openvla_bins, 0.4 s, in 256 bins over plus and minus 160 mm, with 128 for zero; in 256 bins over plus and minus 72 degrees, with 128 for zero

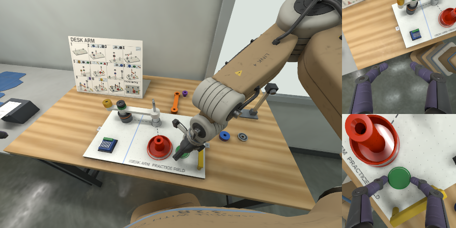R 49 143 498, -17 51 84, 70 -53 47, 51, tips 0 -33 146, 0 34 147. L -421 34 293, 13 43 89, 89 34 -30, 50, tips 0 34 146, 0 -33 147. Base. Head -13 49. Camera 1322, 0 -66 -75

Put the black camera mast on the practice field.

128 126 126 128 128 128 126 128 126 128 128 129 128 128 128 128 128 128 128 101 128 128 128 128 128 128 128 128 128 128 128
